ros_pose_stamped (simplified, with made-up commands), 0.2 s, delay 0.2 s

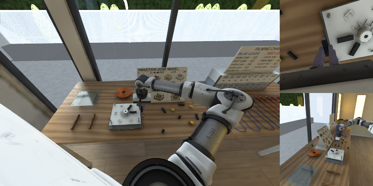R 622 204 103, -1 -1 -100, -46 89 0, 14. Base. Camera 245 36 629, 66 32 -68, 44 -90 0
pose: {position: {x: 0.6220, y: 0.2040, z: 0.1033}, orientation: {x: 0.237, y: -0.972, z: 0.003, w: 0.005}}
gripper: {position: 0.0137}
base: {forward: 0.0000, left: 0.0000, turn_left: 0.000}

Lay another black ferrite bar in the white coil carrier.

pose: {position: {x: 0.6035, y: 0.3021, z: 0.1045}, orientation: {x: 0.409, y: -0.913, z: 0.001, w: 0.005}}
gripper: {position: 0.0000}
